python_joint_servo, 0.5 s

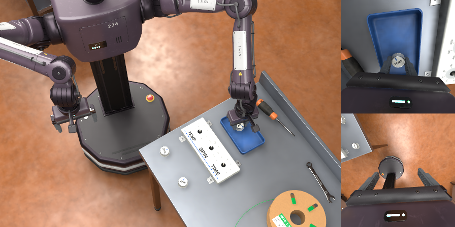R joints -26 144 50 118 -71 44 161, 407 -177 289, 0 0 -100, 0 -100 0, 110. L joints -58 129 24 91 -49 19 125, 486 414 23, 0 0 -100, 0 -100 0, 36. Torso joints 765. Base. Camera 1133 -78 1713, -42 13 -90, 32 95 -1
right.servo_j([-0.452, 2.505, 0.867, 2.068, -1.239, 0.767, 2.815])
right.gripper.move(0.110)
left.servo_j([-1.009, 2.250, 0.413, 1.589, -0.861, 0.324, 2.185])
left.gripper.move(0.036)
torso.move(0.765)
base.move(0.000, 0.000, 0.000)

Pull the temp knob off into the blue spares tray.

left.servo_j([-1.015, 2.249, 0.413, 1.587, -0.856, 0.320, 2.185])
left.gripper.move(0.058)
